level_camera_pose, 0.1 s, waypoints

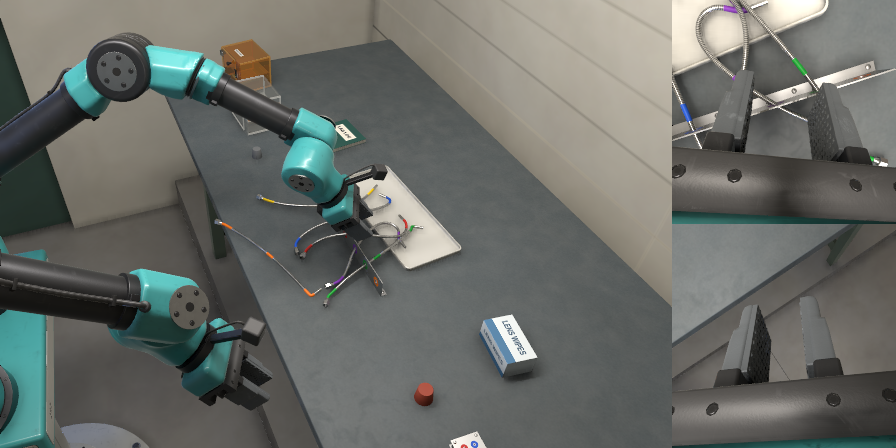R -82 754 463, 69 71 -10, -3 -10 -99, 26. L 86 852 908, 60 80 6, -4 11 -99, 44. Camera 953, 3 69 73, 100 -4 0
R479688366569571490497490401026 L522713477560580506496511401044

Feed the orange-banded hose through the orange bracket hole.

R479688366569572490496489401026 L511713469555584498479511403044
